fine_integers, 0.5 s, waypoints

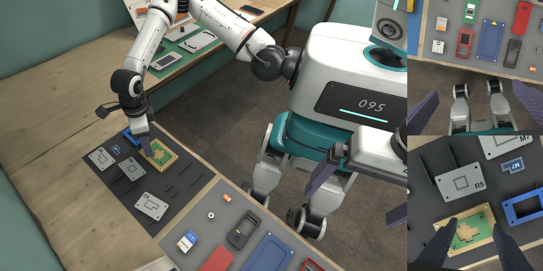R 278 -546 64, 0 0 -100, -77 -63 0, 62. L 373 -17 286, 0 0 -100, 0 -100 0, 128. Base. Camera 618 -199 681, -57 -24 -78, -38 92 0
27790,-54647,6432,-28404,13422,29,6227,37251,-1689,28593,-31413,-5,-6,12800,0,0,0

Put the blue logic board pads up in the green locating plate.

28941,-59204,6412,-19050,24953,-67,5714,37245,-1681,28597,-31413,-4,-4,12800,-12,5,-1
